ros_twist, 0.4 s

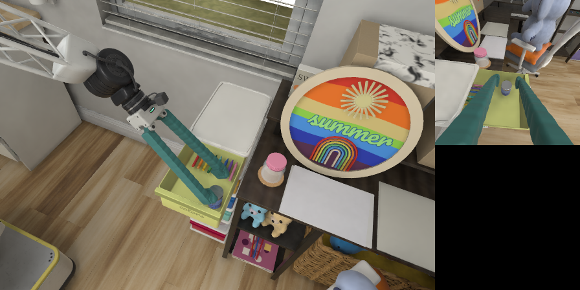R 883 532 75, 70 -1 -71, -1 -100 1, 66. Camera 1003 143 774, -19 59 -78, 92 38 7

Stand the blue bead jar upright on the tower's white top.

twist: {linear: {x: 0.013, y: 0.000, z: -0.056}, angular: {x: 0.00, y: 0.01, z: 0.00}}
gripper: {position: 0.066}
